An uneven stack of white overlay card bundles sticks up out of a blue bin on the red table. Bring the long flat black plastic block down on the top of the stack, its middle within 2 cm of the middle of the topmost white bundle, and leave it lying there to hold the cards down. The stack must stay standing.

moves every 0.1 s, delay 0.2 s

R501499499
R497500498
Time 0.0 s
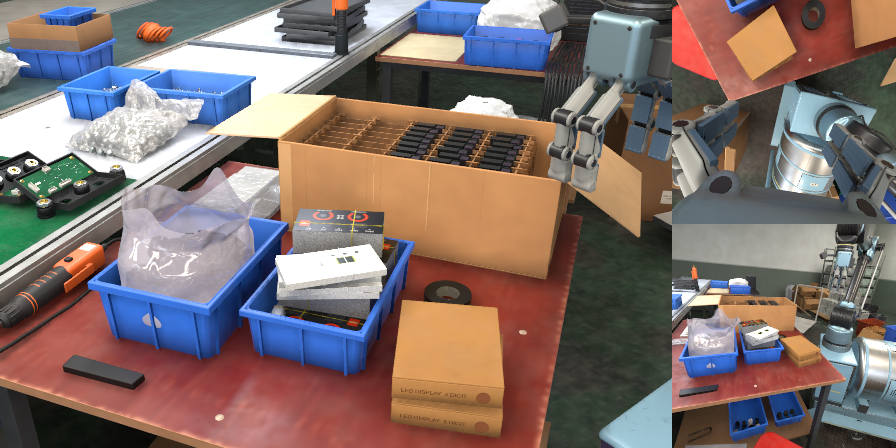C527 R571569417500600500581500559120

R492501498
R482504499500499500500
R470506499500498500500
R458508498500497500500
R449509498501496500500
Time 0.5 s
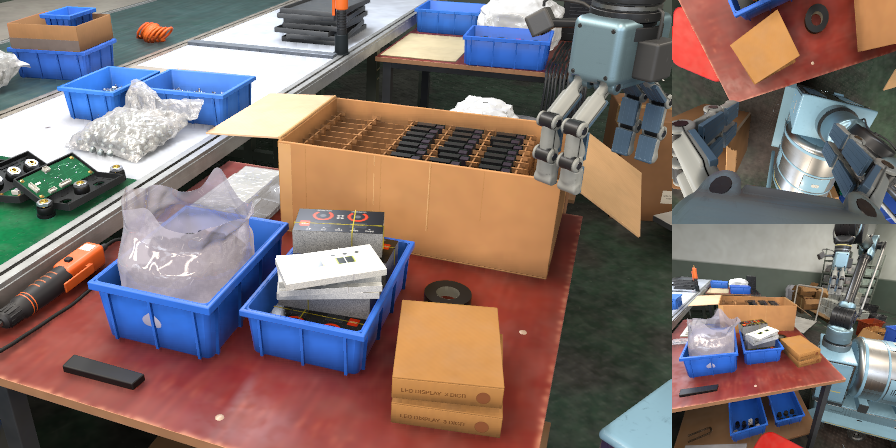C527 R566571417500600500580500560120

R445511499501495501500
R444511499500494501500
R444511499500493501500
R443511498500493500500
R443511498500492500500
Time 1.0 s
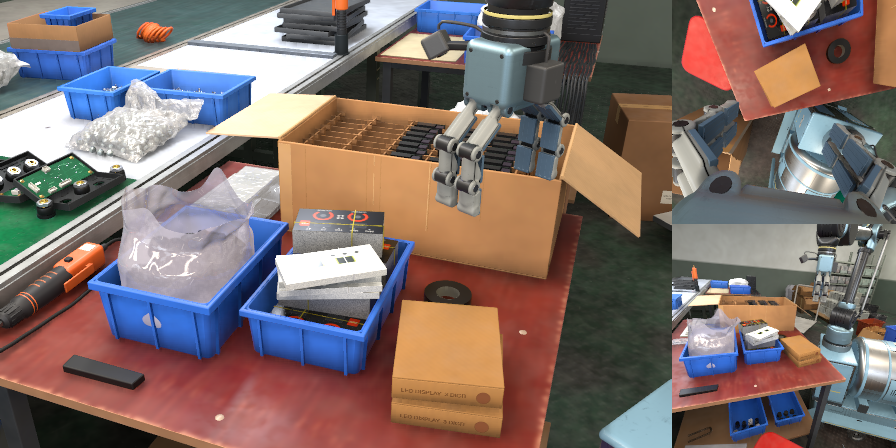C527 R540576417500600500575500567120

R443511499500492501500
R444511499501492501500
R444511498501492501487
R444511498500492501500
R444511499500493501471
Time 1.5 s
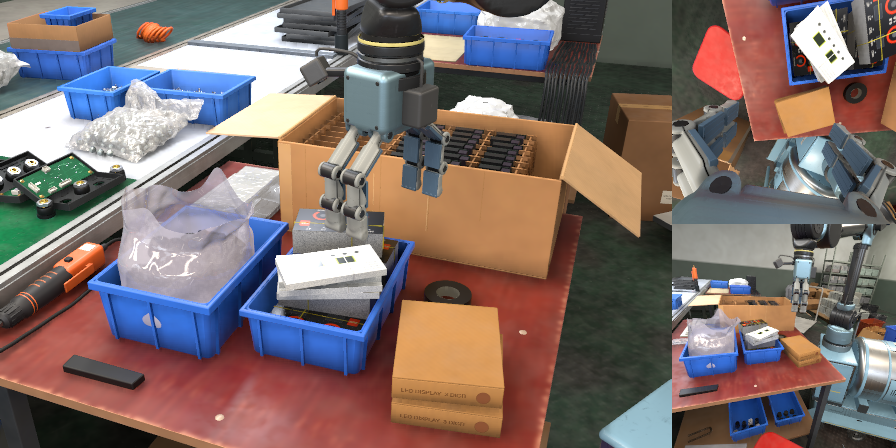C527 R511582417501600500565499576120

R444512500500493501500
R444513500500492501480
R444515500500492501500
R445516501500492501478
R445517502500492501500
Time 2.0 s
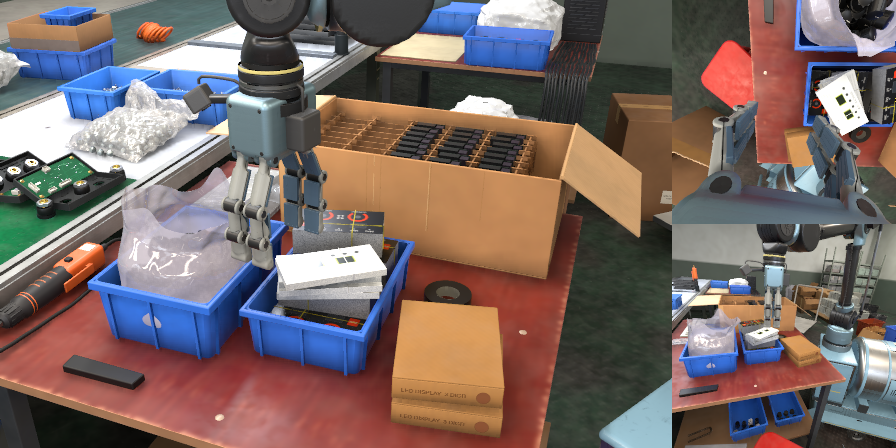C527 R482588418500600500553500585075

R446519503500493501486
R447521503500494501500
R449523504501494501500
R450526506501495501500
R452530507500496500500
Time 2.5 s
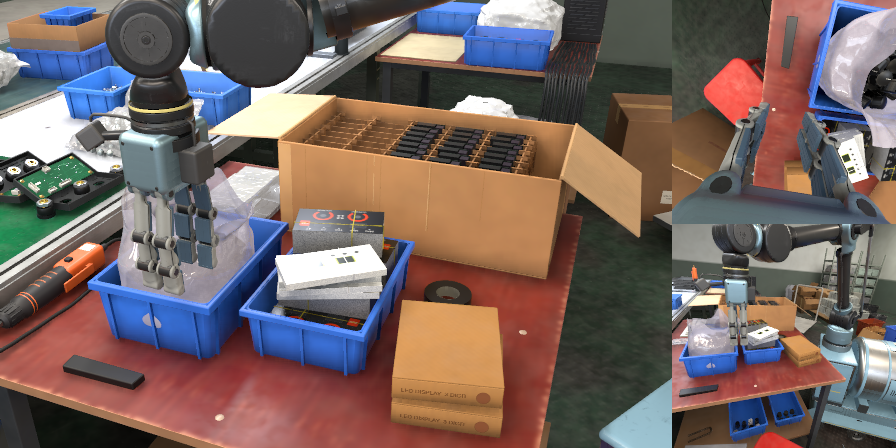C527 R454599420500600500542500591050

R455533510500497500500
R459537512500497501500
R467538513
R476536512
R485528510
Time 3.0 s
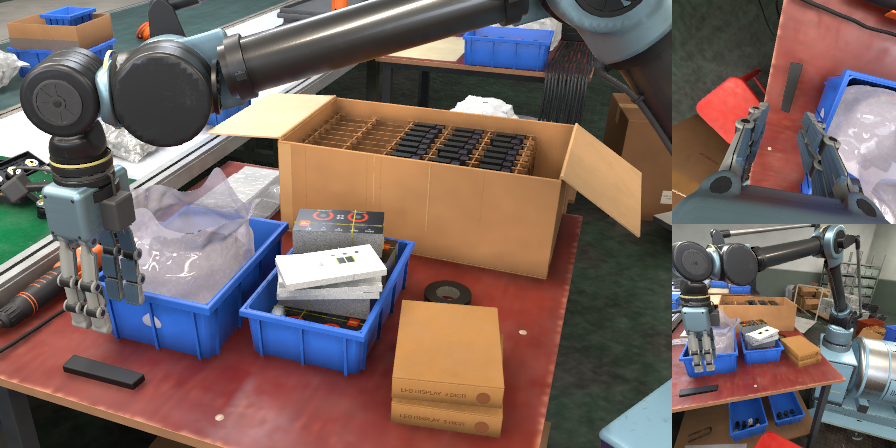C527 R430618426500600500536500593050

R492518507
R497509503
R500503501
R500500500
hold
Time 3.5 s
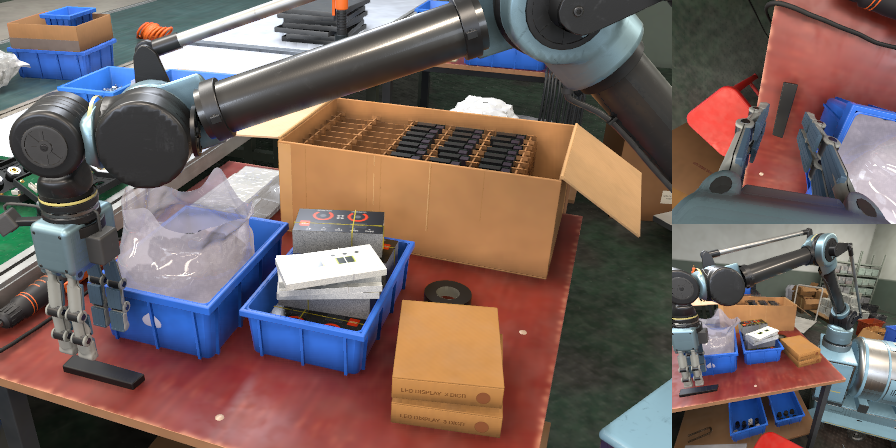C527 R425627430500600500536500593050

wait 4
R501498498
hold
hold
hold
R501502499
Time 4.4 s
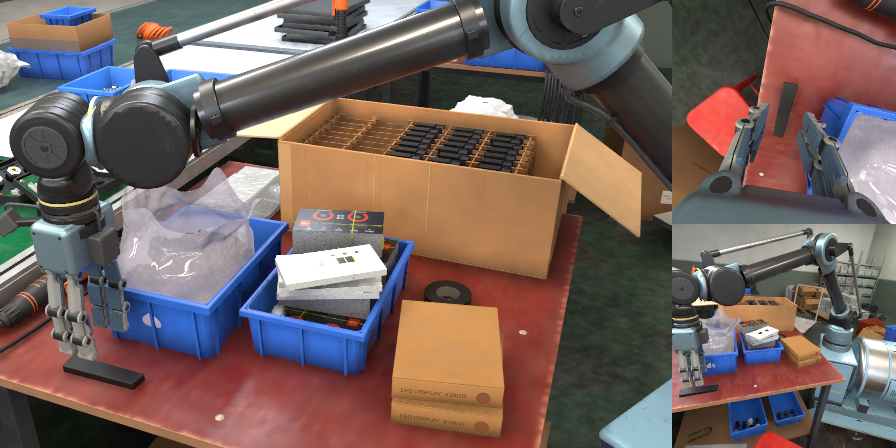C527 R425627430500600500536500593050

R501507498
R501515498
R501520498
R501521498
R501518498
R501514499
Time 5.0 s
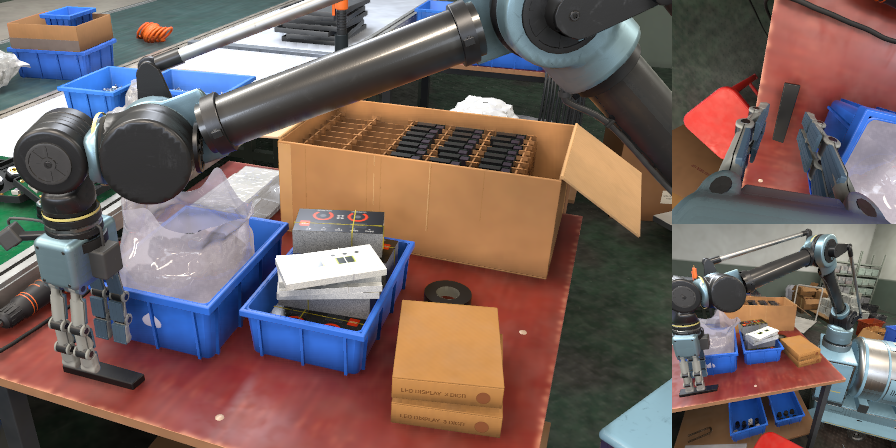C527 R425632429500600500536500593050

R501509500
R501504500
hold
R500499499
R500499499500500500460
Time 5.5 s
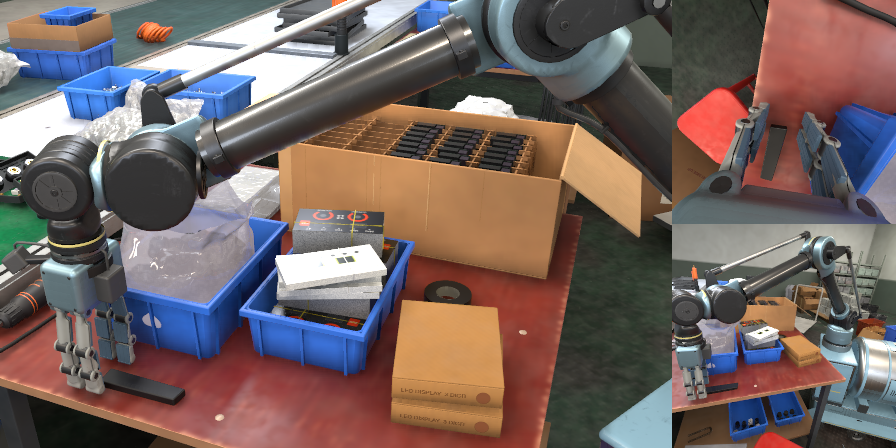C527 R426639429500600500536500593050

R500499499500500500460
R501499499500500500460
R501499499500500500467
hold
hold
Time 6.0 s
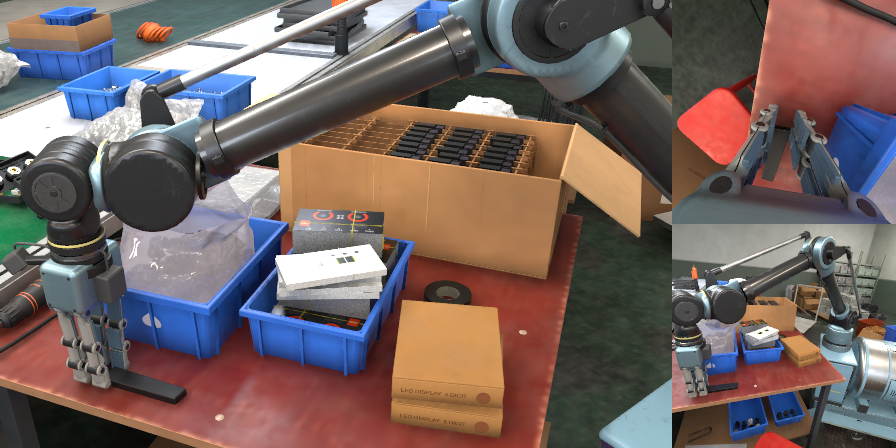C527 R426639429500600500536500593025

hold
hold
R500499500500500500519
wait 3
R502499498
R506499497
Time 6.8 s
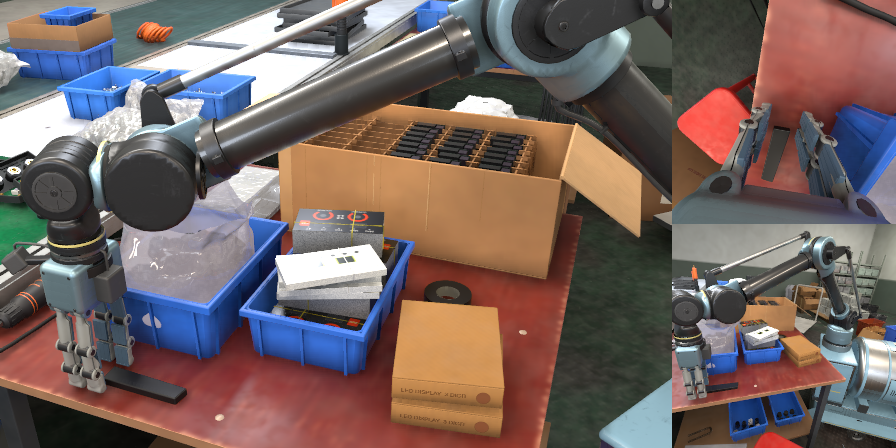C527 R425639429500600500536500593044

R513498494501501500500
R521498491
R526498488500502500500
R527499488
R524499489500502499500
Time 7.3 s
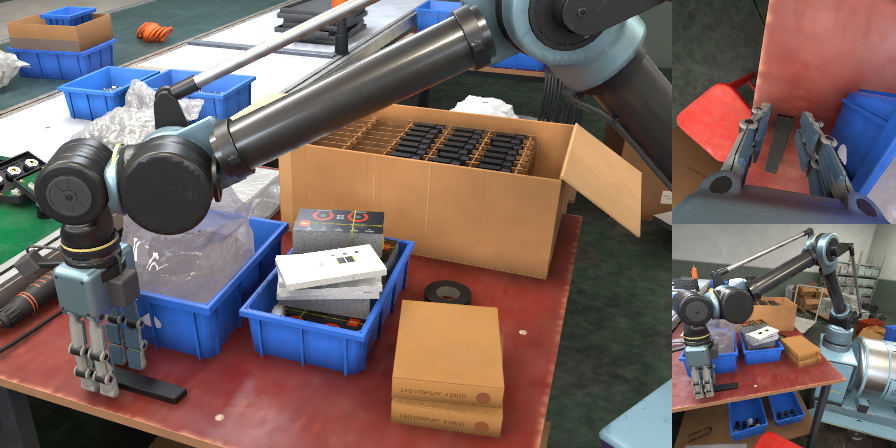C527 R431639426500600501537500593044

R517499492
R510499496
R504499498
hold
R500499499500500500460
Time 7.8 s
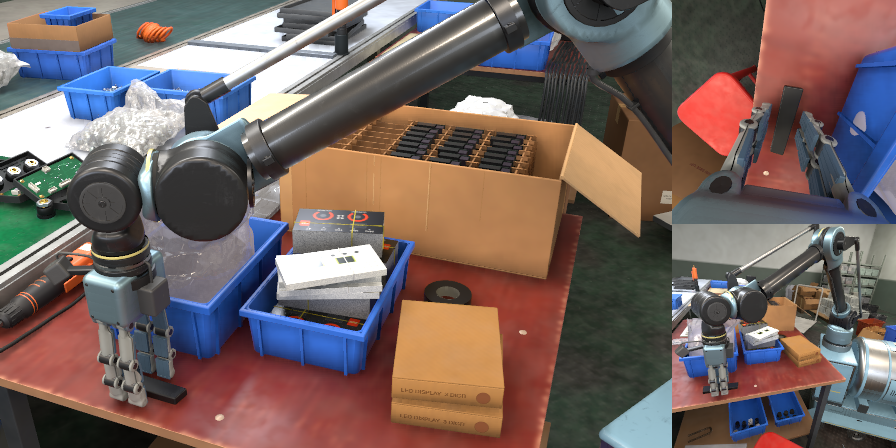C527 R440639423500600500539500592044

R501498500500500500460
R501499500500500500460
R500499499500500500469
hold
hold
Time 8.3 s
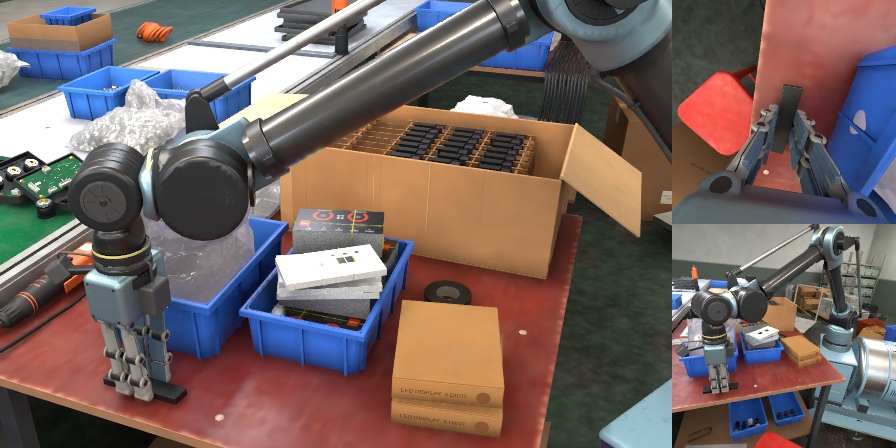C527 R440639423500600500539500592024

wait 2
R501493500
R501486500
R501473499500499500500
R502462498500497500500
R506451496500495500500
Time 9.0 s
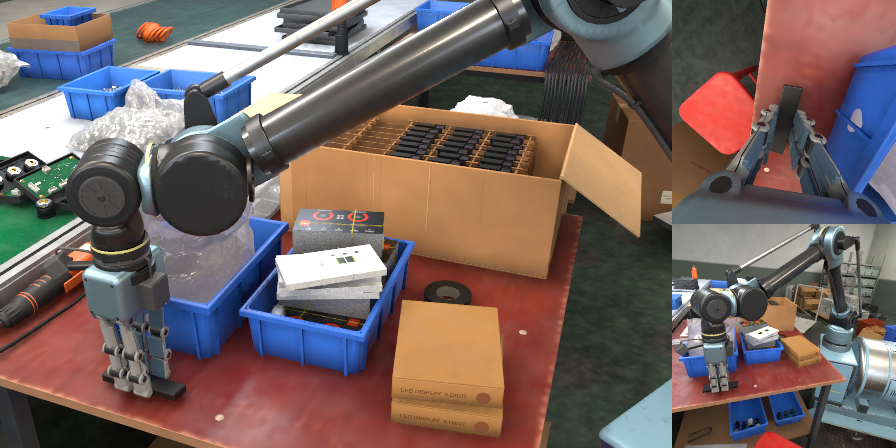C527 R440637423500600500539500592023

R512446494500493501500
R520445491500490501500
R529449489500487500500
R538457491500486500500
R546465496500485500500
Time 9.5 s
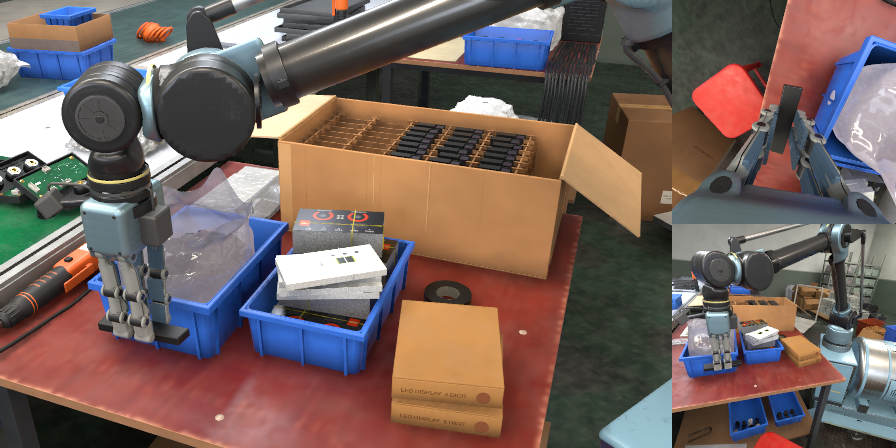C527 R444613420500600500530500595023

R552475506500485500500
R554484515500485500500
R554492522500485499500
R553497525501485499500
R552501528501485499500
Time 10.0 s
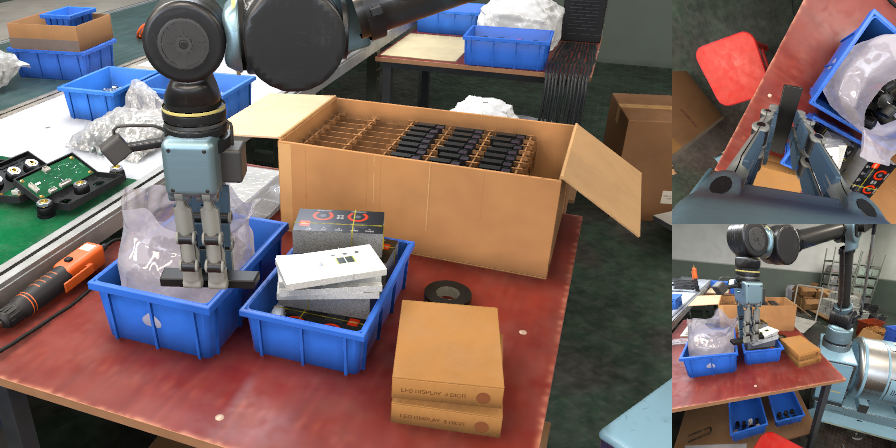C527 R470598422499600500502500600023

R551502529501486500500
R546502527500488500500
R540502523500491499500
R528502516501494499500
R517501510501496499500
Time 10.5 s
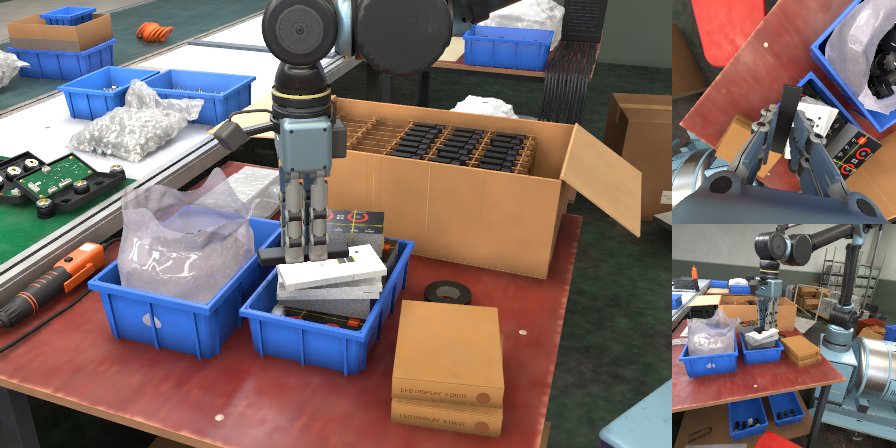C527 R495598436499600500478500598023

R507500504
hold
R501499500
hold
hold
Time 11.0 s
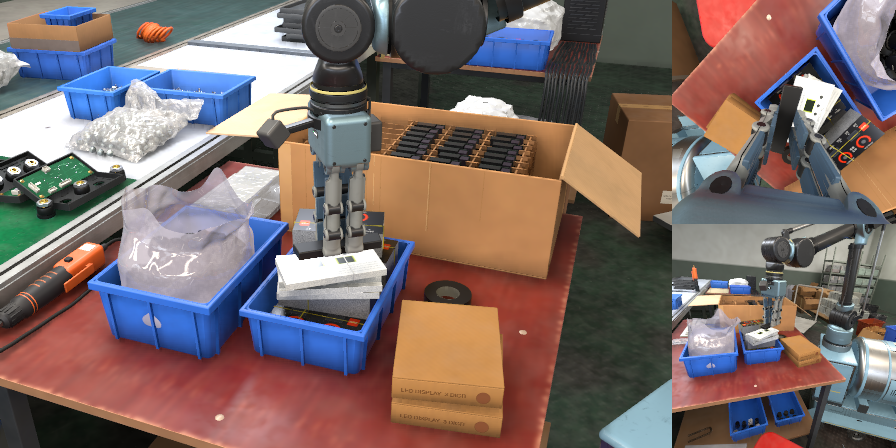C527 R501599439500600500473500596023

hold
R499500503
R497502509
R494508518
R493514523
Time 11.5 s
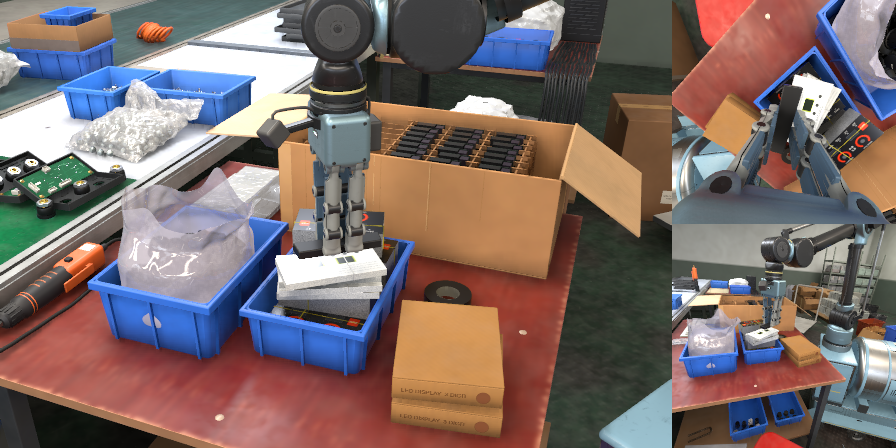C527 R501599441500600500473500596023

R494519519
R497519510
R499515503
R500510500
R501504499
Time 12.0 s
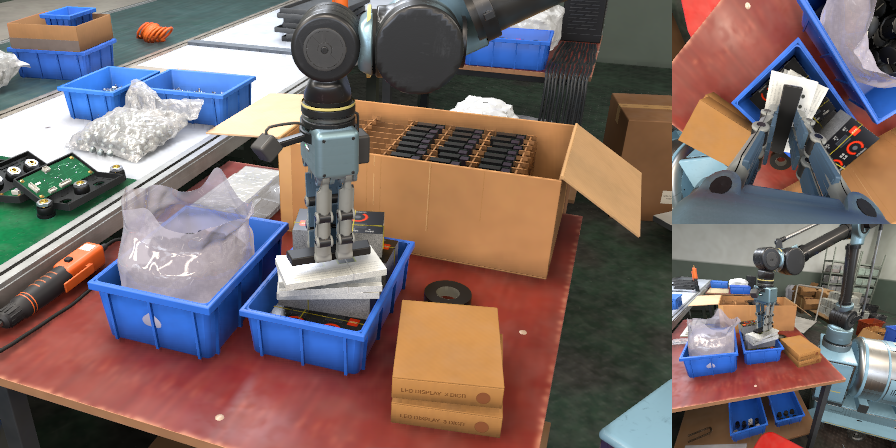C527 R498608449500600500473500596023

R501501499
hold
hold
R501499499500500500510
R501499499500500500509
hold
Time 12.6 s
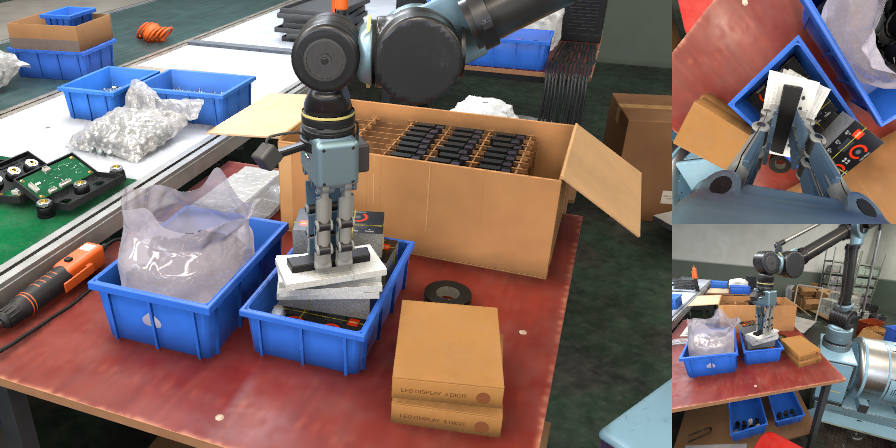C527 R498610449500600500473500596024

R500499499
R500498499500500501510
hold
R501499499
hold
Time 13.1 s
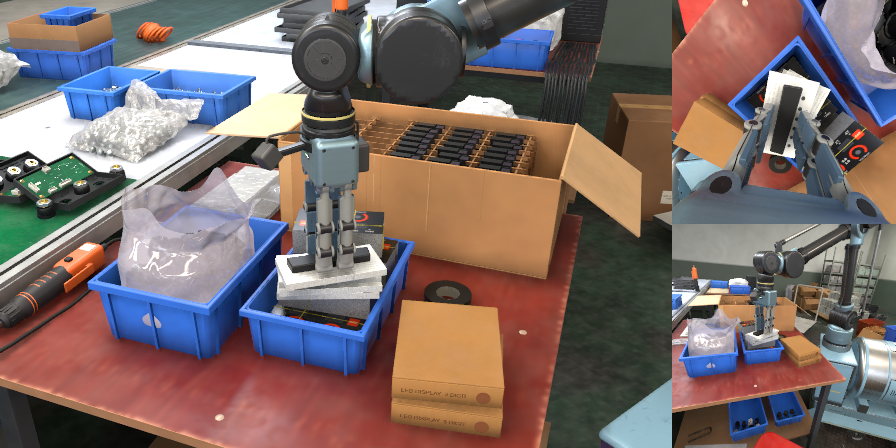C527 R498609449500600500473500596042

R500497499500500500522
R500491499
R501482499500500500533
R502472499
R504462500500500500534
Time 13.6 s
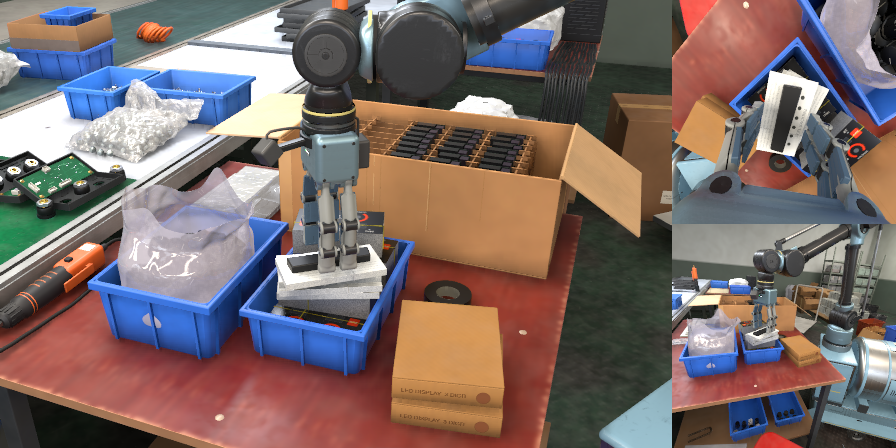C527 R498606449500600500473500596075

R509454502
R515453503501500500524
R518460504
R517470503
R513481503
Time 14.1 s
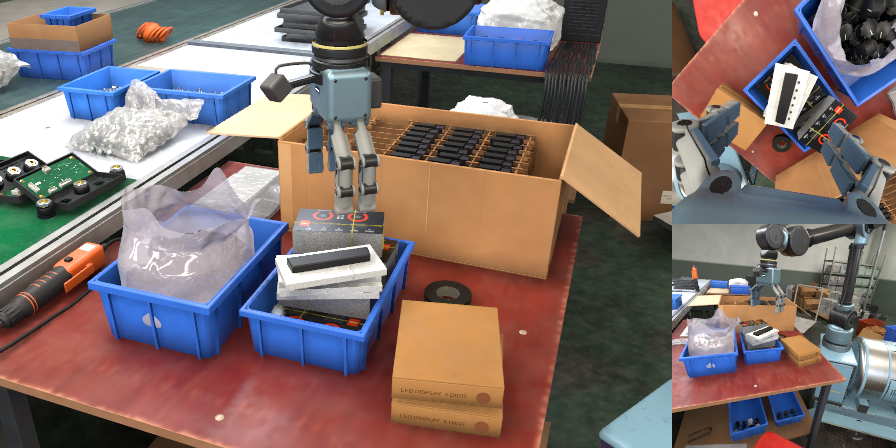C527 R502587450500600501473499596119

R508489501
hold
hold
hold
hold
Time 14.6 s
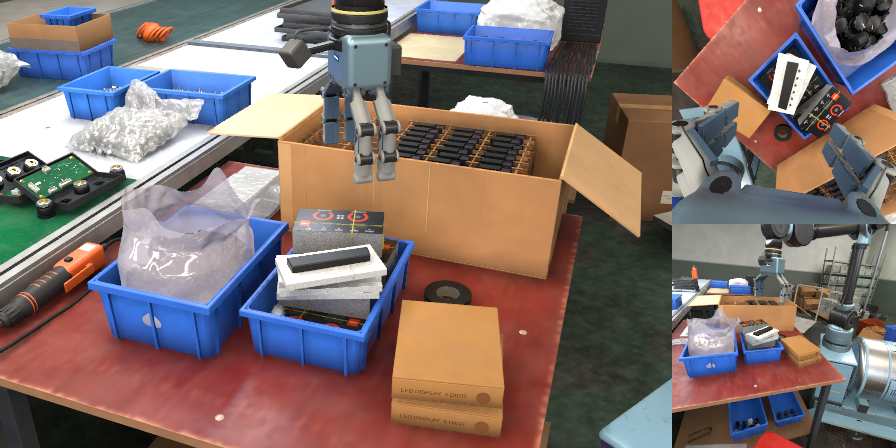C527 R507581451500600501473499596120

hold
hold
hold
hold
hold
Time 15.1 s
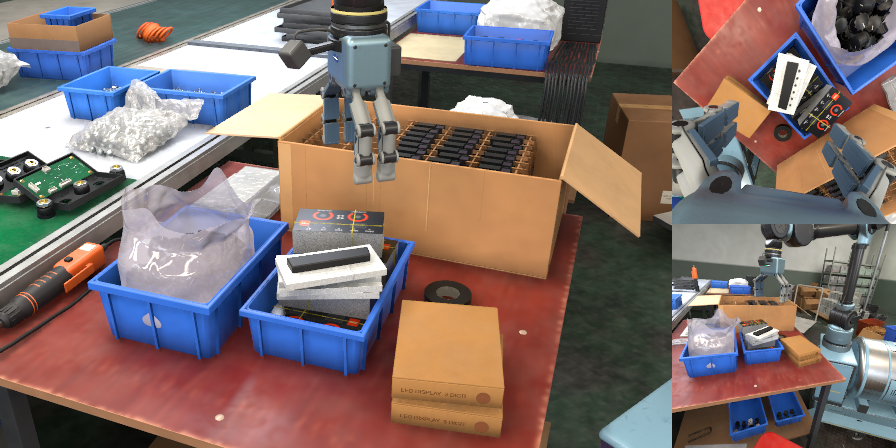C527 R507581451500600501473499596120

hold
hold
hold
hold
hold
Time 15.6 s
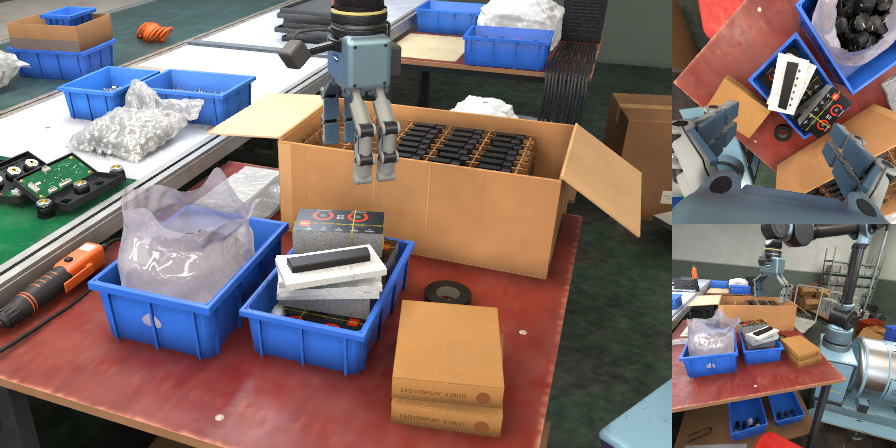C527 R507581451500600501473499596120

done
